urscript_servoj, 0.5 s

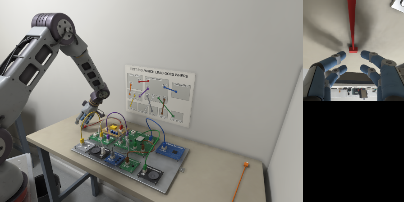R joints -32 41 107 45 50 134, 667 386 40, -37 40 -84, -74 -67 0, 31, tips 18 -23 147, 18 24 147, -18 23 147, -18 -23 147. Torso joints 369. Base. Camera 435 -581 531, 57 74 -35, 80 -60 3
servoj([-0.5515, 0.7114, 1.8591, 0.7840, 0.8673, 2.3459])
rq_move(192)
set_thumb([0.018, -0.023, 0.147])
set_index([0.018, 0.024, 0.147])
set_middle([-0.018, 0.023, 0.147])
set_ring([-0.018, -0.023, 0.147])
set_torso([0.369])
set_base([0.000, 0.000, 0.0000])

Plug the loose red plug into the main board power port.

servoj([-0.5574, 0.7327, 1.8582, 0.7880, 0.8446, 2.3384])
set_index([0.018, 0.023, 0.147])
set_middle([-0.018, 0.024, 0.146])
set_ring([-0.018, -0.024, 0.146])
set_base([0.000, 0.000, 0.0001])
